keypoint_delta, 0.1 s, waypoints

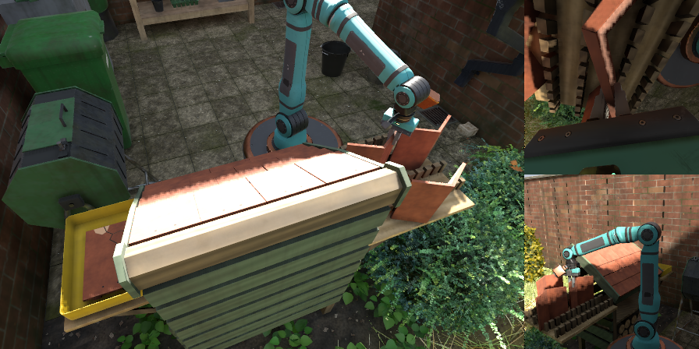R 492 772 850, 7 99 9, -76 -1 65, 11. Base. Camera 1630, 0 75 66, 100 0 0

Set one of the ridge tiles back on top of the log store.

R477489475508495525525496511 B500500500
